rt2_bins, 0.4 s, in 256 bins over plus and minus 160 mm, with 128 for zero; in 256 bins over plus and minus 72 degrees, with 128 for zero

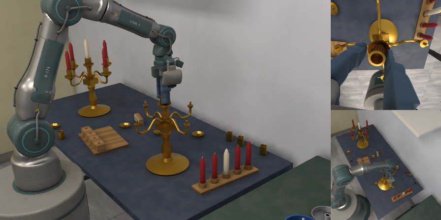R 538 -63 296, 0 0 -100, -38 -93 0, 43. Base. Camera -338 -1149 841, 58 72 -39, 77 -64 -5

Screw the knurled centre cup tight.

0 128 128 128 128 128 130 255 128 128 128
